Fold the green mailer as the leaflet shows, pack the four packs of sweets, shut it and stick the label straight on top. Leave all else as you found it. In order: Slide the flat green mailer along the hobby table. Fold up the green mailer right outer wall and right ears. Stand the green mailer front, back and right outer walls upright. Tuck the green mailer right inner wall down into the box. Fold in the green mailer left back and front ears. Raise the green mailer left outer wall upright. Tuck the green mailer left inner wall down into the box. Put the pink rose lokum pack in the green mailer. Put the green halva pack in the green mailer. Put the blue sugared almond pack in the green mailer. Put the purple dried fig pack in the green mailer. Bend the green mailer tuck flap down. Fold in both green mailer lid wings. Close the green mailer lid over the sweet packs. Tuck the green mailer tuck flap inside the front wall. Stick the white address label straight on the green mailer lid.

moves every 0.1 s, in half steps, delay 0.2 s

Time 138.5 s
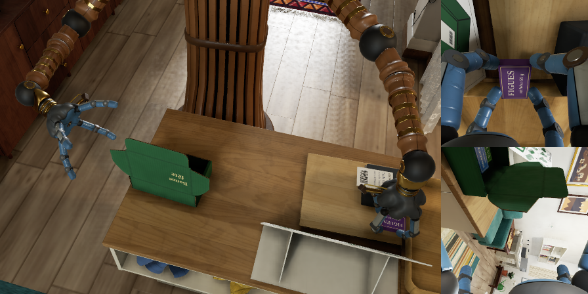C552 R408772468581524447476431432195t500363659i638500662m500637662r362500661e367761609 L633791413507600500451504587069t500546678i543498677m503458677r456502678e626707517

L391474543504538502500e521498516
L376496547503544503500e509512509
L371502549503546503500i491505497m493510497r511494497e500518504
L371502549503546503500e491516496
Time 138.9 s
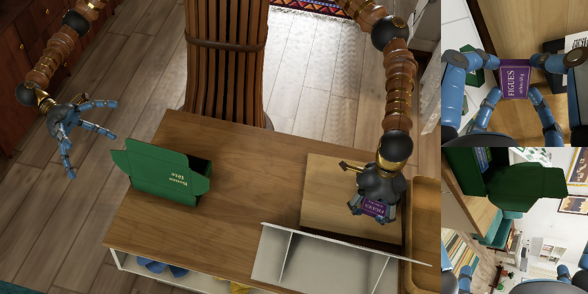C552 R407772468581524447476431432195t500363659i638500662m500637662r362500661e367761609 L612784421506600499476503597069t500546678i543498677m503458677r456502677e634706523

L371502549505546504500e482510487
L370500551505546502500e476510485
L370500551504546502500i492506497m492510497r512494496e470506478
L371502549503546503500e467506476
